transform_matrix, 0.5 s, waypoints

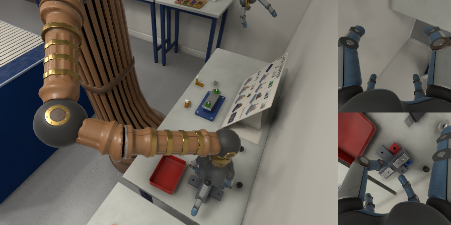R 674 -403 85, 0 0 -100, 100 -8 0, 47, tips 0 -37 177, 139 0 164, 0 30 176, -139 0 164. L 612 535 358, 52 49 -70, -40 -59 -70, 195, tips 0 110 179, 110 0 179, 0 -110 179, -110 0 179. Base. Camera 654 -721 845, -27 57 -78, 90 43 0
right matrix: 0.084 0.996 -0.002 0.674 0.996 -0.084 0.002 -0.403 0.002 -0.002 -1.000 0.085; gripper: 0.047; thumb: 0.000 -0.037 0.177; index: 0.139 0.000 0.164; middle: 0.000 0.030 0.176; ring: -0.139 0.000 0.164
left matrix: 0.753 -0.401 0.522 0.612 -0.649 -0.585 0.486 0.535 0.111 -0.705 -0.701 0.358; gripper: 0.195; thumb: 0.000 0.110 0.179; index: 0.110 0.000 0.179; middle: 0.000 -0.110 0.179; ring: -0.110 0.000 0.179
base: 0.000 0.000 0.000

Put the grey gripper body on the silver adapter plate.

right matrix: 0.084 0.996 -0.001 0.675 0.996 -0.084 0.002 -0.401 0.001 -0.001 -1.000 0.086; gripper: 0.058; thumb: 0.000 -0.039 0.179; index: 0.146 0.000 0.158; middle: 0.000 0.039 0.178; ring: -0.145 0.000 0.159
